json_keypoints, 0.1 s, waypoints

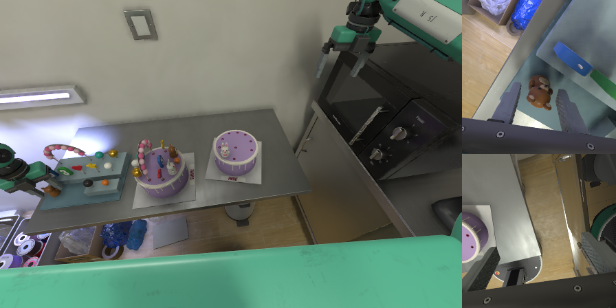R 653 -378 349, 0 1 -100, 0 -100 -1, 110. L 464 642 40, 0 0 -100, 49 -87 -1, 47. Base. Camera 130 -4 633, 61 -4 -79, -7 -100 0
{"right": {"points": [653.3, -378.6, 468.9, 652.9, -312.9, 349.3, 653.0, -442.9, 348.5]}, "left": {"points": [464.2, 641.8, 160.1, 480.1, 612.8, 40.0, 447.1, 671.7, 40.3]}, "base": [0.0, 0.0, 0.000]}

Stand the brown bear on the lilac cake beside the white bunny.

{"right": {"points": [652.9, -378.7, 468.8, 652.7, -313.8, 348.7, 652.7, -443.8, 348.8]}, "left": {"points": [463.5, 641.8, 145.0, 479.7, 612.9, 24.8, 446.6, 671.7, 25.2]}, "base": [0.1, -0.1, -0.001]}
